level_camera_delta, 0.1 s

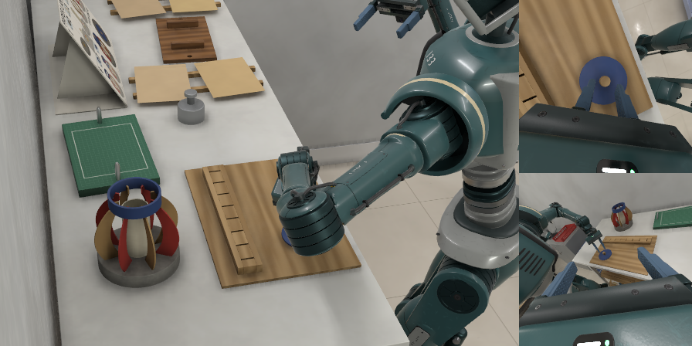R 298 813 1748, -59 34 -73, -72 19 67, 110. L 130 1094 1392, 17 91 39, 93 -1 -37, 36. Base. Camera 1161, 2 57 82, 100 -3 0

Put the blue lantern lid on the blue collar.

R500500500 L501507504500500500500 B500500500
